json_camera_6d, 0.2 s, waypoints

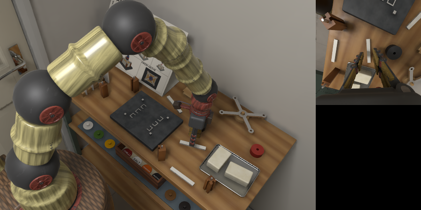R 136 124 1215, -4 62 78, 29 -74 61, 32. Base. Camera 1081, 3 -62 -78
{"arm": {"position": [0.136, 0.124, 1.215], "rotation": [-0.957, -0.246, 0.153, 0.287, -0.742, 0.605], "gripper": 0.032}, "base": [0.000, 0.000, 0.000]}

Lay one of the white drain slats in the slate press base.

{"arm": {"position": [0.136, 0.128, 1.221], "rotation": [-0.957, -0.246, 0.152, 0.287, -0.742, 0.606], "gripper": 0.032}, "base": [0.000, 0.000, 0.000]}
